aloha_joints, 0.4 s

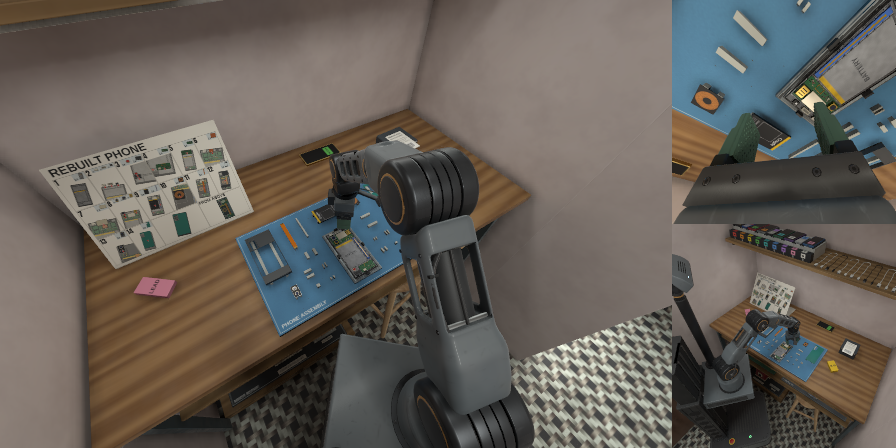R joints -27 42 88 0 50 -67, 518 237 74, 0 0 -100, -100 -8 0, 68. Torso joints 526. Base. Head 10 53. Camera 13 179 696, 60 10 -80, 17 -99 0
[-0.480, 0.726, 1.540, -0.004, 0.879, -1.165, 0.73, 0.526, 0.000, 0.000, 0.000, 0.168, 0.920]

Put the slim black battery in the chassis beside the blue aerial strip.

[-0.511, 0.940, 1.189, 0.004, 1.012, -1.686, 0.73, 0.526, 0.000, 0.000, 0.000, 0.167, 0.920]
